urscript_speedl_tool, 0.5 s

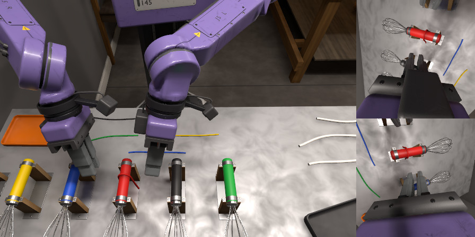R -189 452 220, 15 90 -40, -1 -40 -92, 13. L -63 457 220, -22 87 -45, -6 45 89, 13. Camera 579, -2 80 59, 100 3 0

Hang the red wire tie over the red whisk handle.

speedl(in_tool([-0.001, 0.000, -0.063, -0.01, -0.04, -0.01]), a=5) # right
rq_move(220) # right
speedl(in_tool([0.002, -0.004, -0.064, 0.01, -0.06, 0.01]), a=5) # left
rq_move(220) # left
